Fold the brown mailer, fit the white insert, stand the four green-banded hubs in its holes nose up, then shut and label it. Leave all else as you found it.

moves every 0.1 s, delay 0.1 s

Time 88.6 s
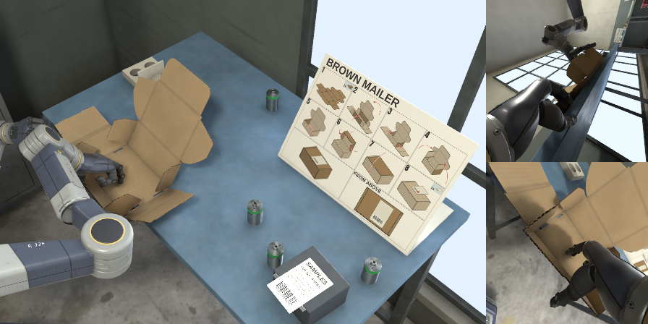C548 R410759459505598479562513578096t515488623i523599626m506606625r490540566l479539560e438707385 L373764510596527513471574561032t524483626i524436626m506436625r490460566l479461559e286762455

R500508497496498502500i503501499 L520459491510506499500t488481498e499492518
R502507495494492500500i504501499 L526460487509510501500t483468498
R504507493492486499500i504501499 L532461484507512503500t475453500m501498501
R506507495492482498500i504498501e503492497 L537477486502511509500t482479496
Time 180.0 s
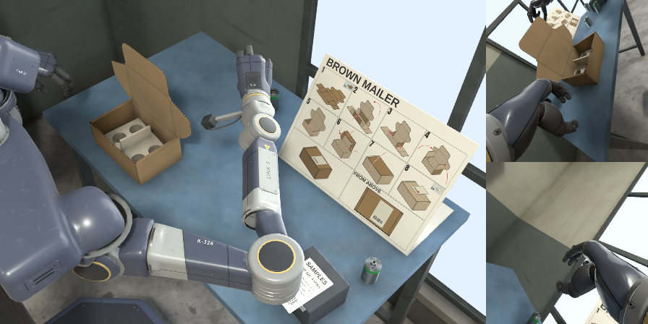C548 R502701502503562579496422562042t515518625i524575626m506575626r490540566l479539560e513690368 L375734525519597515402517513046t515484624i524423625m506423625r490460566l478461560e318745478

R508537514475513498500e500473530
R506533507477512497500
R504528502479510497500
R503522498481508497500e494474523
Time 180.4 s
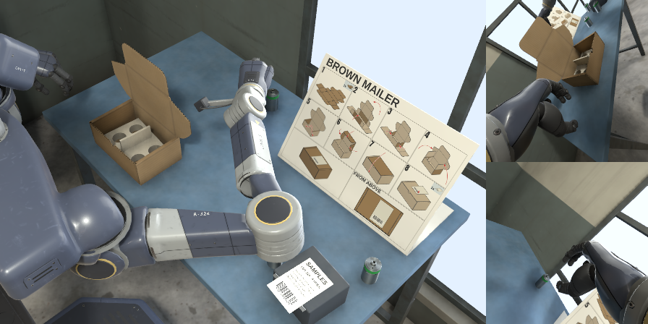C548 R506717505517585551507448585042t515518625i524575626m506575626r490540566l479539560e512679380 L375734525519597515402518513046t515484624i524423625m506423625r490460566l478461560e319745477

R502517495483507496500e494480519
R501513494485506497500
R501509494488504498500
R500506495492503498500
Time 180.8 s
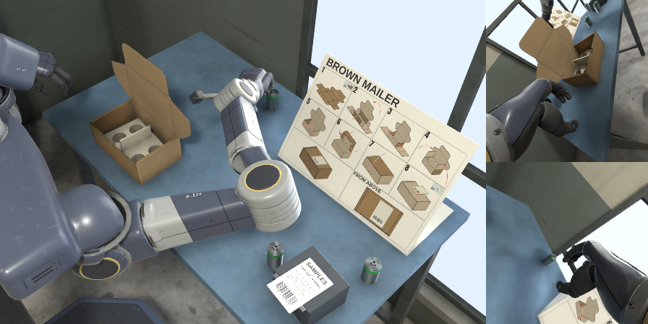C548 R507724502525593527513469594042t515518625i524575626m506575626r490540566l479539560e510671387 L375734525519597515402518513046t515484624i524423625m506423625r490460566l478461560e319745477

R500504496495502498500
R500501497
R500500498499500500500
hold
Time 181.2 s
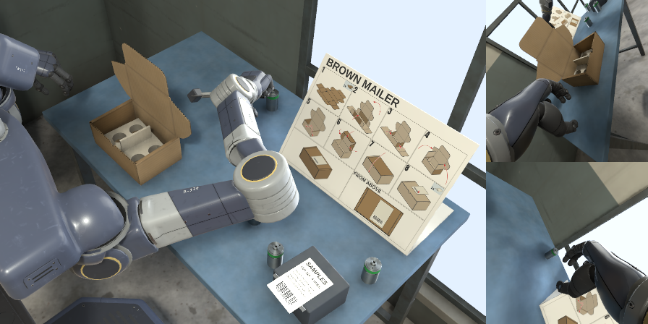C548 R507725501526594523514473595042t515518625i524575626m506575626r490540566l479539560e509670389 L375734525519597515402518513046t515484624i524423625m506423625r490460566l478461560e319745477

R499499499
hold
L505500497500501500500t500495500i500504500m500504500
L516500492501504500500
L530501485502508501500i500504500m500505500
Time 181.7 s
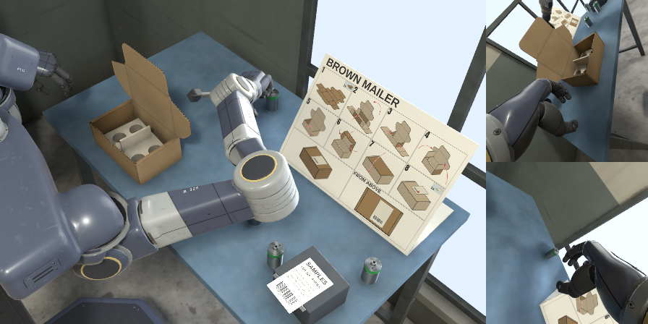C548 R507725501526594523514473595042t515518625i524575626m506575626r490540566l479539560e509670389 L378734524520597515403518515040t515481624i524426625m506426625r490460566l478461560e320745478

L544502478503512502500t500496500i500504500m500504500
L554502474504515501500i500504500m500504500e513500521
L556502471504517501500t500497500e515497526
L555502470504518501500t500497500e519495530
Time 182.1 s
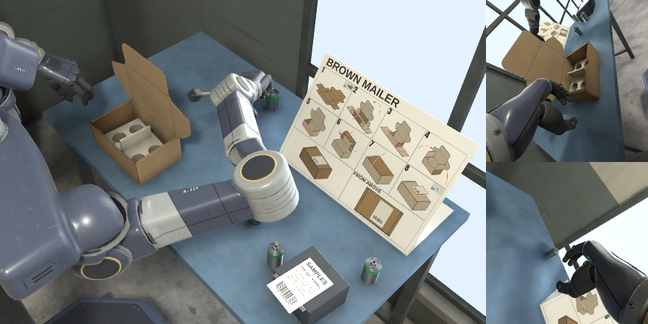C548 R507725501526594523514473595042t515518625i524575626m506575626r490540566l479539560e509670389 L397735515520597516407514534032t515477624i524430625m506430625r490460566l478461560e325745487

L554503469505518501500t501485497i499507499m500507498r500499498l500499498e524493533
L552506470505519501500t500498500i500501500m500501500r500499500l501500500e528491535
L548508474505521501500t500503501m500499501r500500501e531490534
L537510481504519501500i501497501e528492525
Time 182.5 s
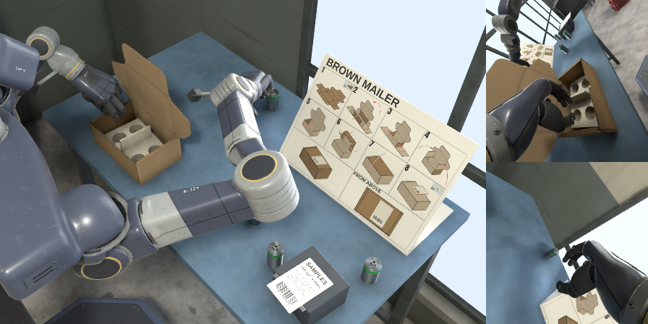C548 R507725501526594523514473595042t515518625i524575626m506575626r490540566l479539560e509670389 L420738502522596516420508560021t515470623i523434625m506434624r490459565l479461559e337741502

L521512489503513501500
L508514495502507500500i500499500
L502517498
L499518499
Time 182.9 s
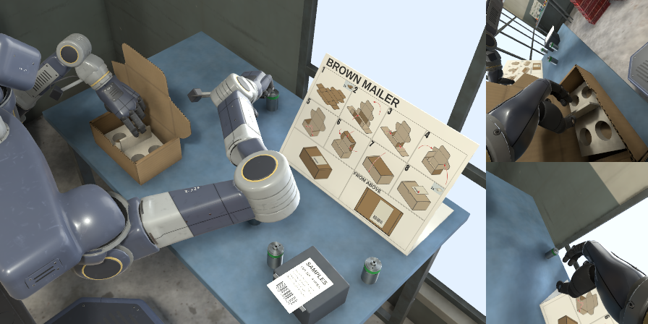C548 R507725501526594523514473595042t515518625i524575626m506575626r490540566l479539560e509669389 L429744498523596516431504573029t515475625i524431625m506432625r490460566l479461560e341743503

R500499499 L499517500
L500513500
hold
hold
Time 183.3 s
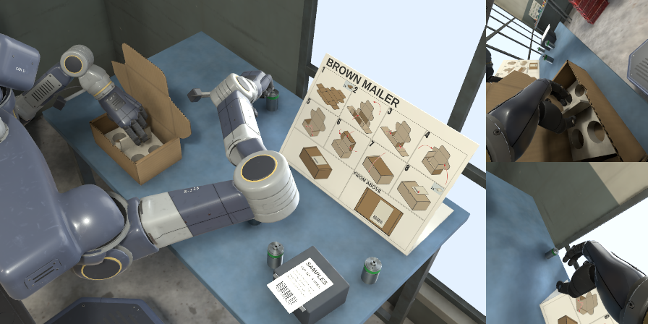C548 R507725501526594523514473595042t515518625i524575626m506575626r490540566l479539560e509669389 L429750498524596516431505573029t515475625i524431625m506432625r490460566l479461560e341746498

hold
hold
L499501498t500496500i500503500m500504500
L499502498500501499500t500494500i500504500m500505500
Lt500494500i500504500m500506500
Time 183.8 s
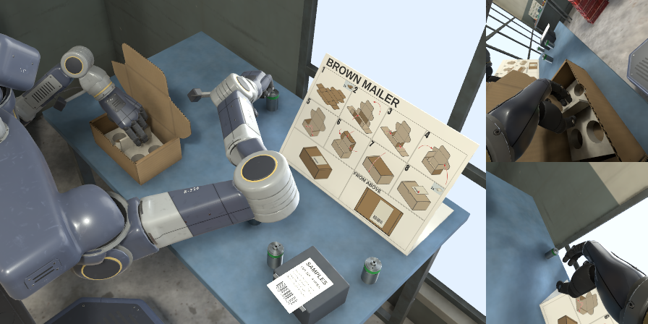C548 R507725501526594523514473595042t515518625i524575626m506575626r490540566l479539560e509669389 L428751498524596516432505573025t515474625i524433625m506434626r490460566l479461560e340747498

L499500499t500495500i500504500m500506500
Lt500495500i500504500m500506500
Lt500495500i500504500m500506500
Lt500495500i500505500m500506500
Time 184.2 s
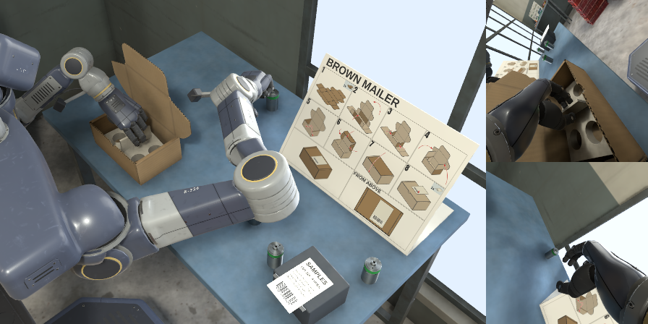C548 R507725501526594523514473595042t515518625i524575626m506575626r490540566l479539560e509669389 L428751498525596516432505573012t515467625i524438625m506441626r490460566l479461560e340747497

Lt500495500i500505500m500506500
Lt500495500i500505500m500506500
Lt500500499i500505500m500501499
Li500505500
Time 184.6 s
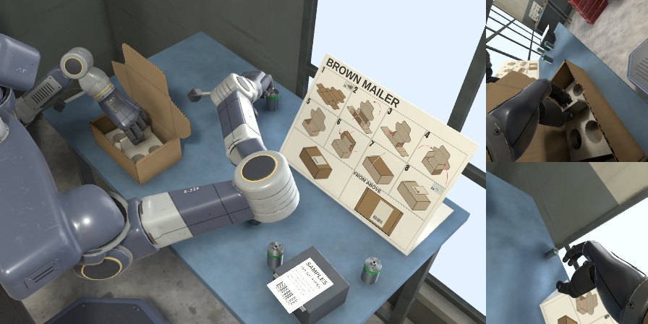C548 R507725501526594523514473595042t515518625i524575626m506575626r490540566l479539560e509669389 L428751498525596516432505573004t515464625i524444625m507445627r490460566l479461560e340747497

Li500505500
Lt500491498i499502499m500505498r500500499
Lt501483496i498503498m499508497r500500497l500500498
Lt502479493i498506497m499510496
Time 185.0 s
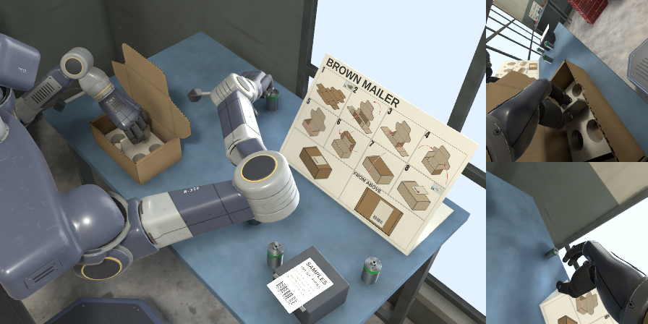C548 R507725501526594523514473595042t515518625i524575626m506575626r490540566l479539560e509669389 L428751498525596516432505573002t515464625i524447626m507446625r490460566l479461559e340747497

Li498508496r500500497l501500497
Lt501483494m499511495r500500497
L499500499500498500500l501499497
L499500498500497500500r500500497
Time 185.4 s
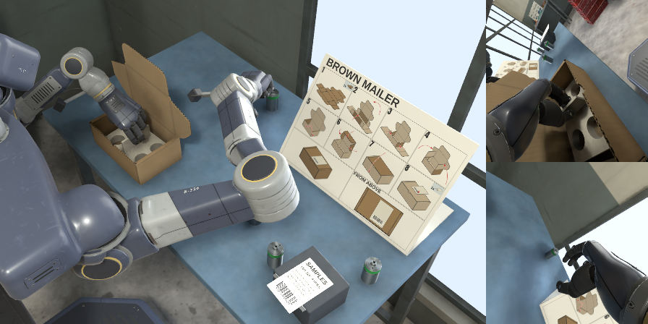C548 R507725501526594523514473595042t515518625i524575626m506575626r490540566l479539560e509669389 L428751498525596516432505573001t515462625i523446625m506447626r490460562l479461556e340747497

L499501498
Lr500499497l500500498
hold
hold
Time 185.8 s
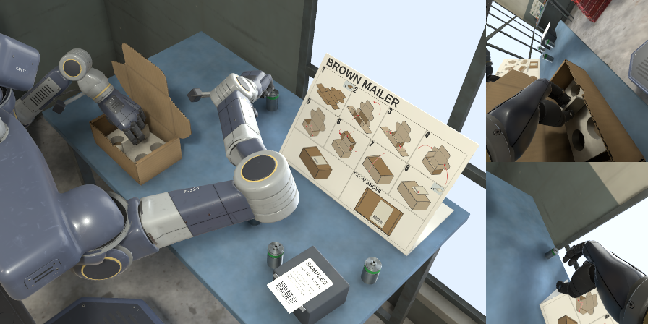C548 R507725501526594523514473595042t515518625i524575626m506575626r490540566l479539560e509669389 L428751498524596517430505571001t515462625i523445625m506447626r490459558l479460553e340748496

L500502500t501491497i499504498m500505497
Lt499500500i500501500m500501500r500501501l500500501
Lt500502500i500498500m500498500
Lt500503500i500497500m500497500r500500501
Lt500503500i500496500m500496500
L499500499t500507500i500492500m500491500r500500502l501500502
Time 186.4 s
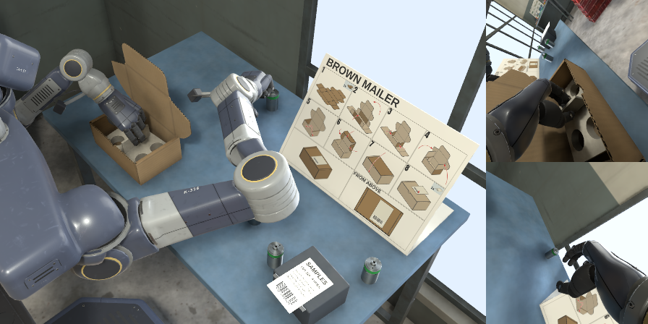C548 R507725501526594523514473595042t515518625i524575626m506575626r490540566l479539560e509670389 L428752498524596517430505571007t515465625i523442625m506444626r490460559l479460554e340748496

Lt500511500i500488501m500486500l501500503
Li500490500r500501503l500500504
Li501494500r500500502l500500504
Lr500500502l500500502
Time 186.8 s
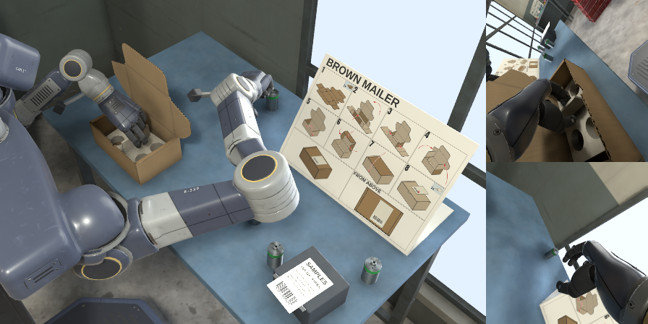C548 R507725501526594523514473595042t515518625i524575626m506575626r490540566l479539560e509669389 L428752498524596517430505571030t515476625i523431625m506430626r490460563l479461558e340748496

Lr500500502l500500501
Lr500500502l500500501
hold
Lr500500502
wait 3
L500499499
L500495499
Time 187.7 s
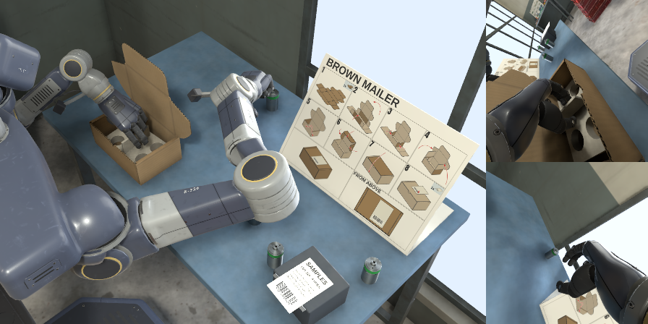C548 R507725501526594523514473595042t515518625i524575626m506575626r490540566l479539560e509669389 L428752498524596517430505571032t515476625i524430625m506430626r490460566l479461560e340748496

L499488499
L499482499
L500477499
L500481499e502486516
